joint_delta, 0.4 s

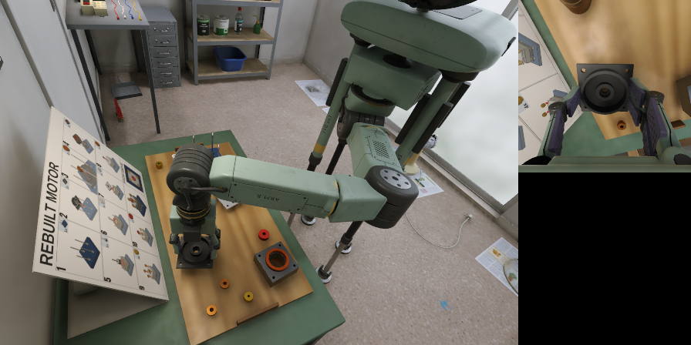R joints -37 99 85 85 82 95 83, 793 -60 82, 0 0 -100, -74 67 0, 67. Torso joints 571. Base. Camera 975 207 646, -58 -42 -69, -68 72 14

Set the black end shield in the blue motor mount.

R518564446535434546377490 B500500500
